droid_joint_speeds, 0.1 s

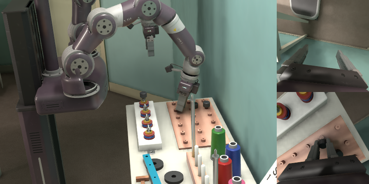R joints -9 39 25 84 12 47 24, 432 -95 15, -25 11 -96, 41 91 0, 25. L joints 23 9 22 114 0 35 -23, 358 315 121, 0 0 -100, 0 100 0, 94. Torso joints 669. Base. Camera 198 -1622 776, 4 91 -41, 99 -8 -7

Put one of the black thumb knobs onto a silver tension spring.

[-0.09, -0.90, 0.24, 0.84, -0.15, -0.56, 0.34, 0.78, 0.00, -0.01, 0.00, 0.01, 0.00, -0.01, -0.01, 0.00, 0.000, 0.000, 0.000, 0.00]
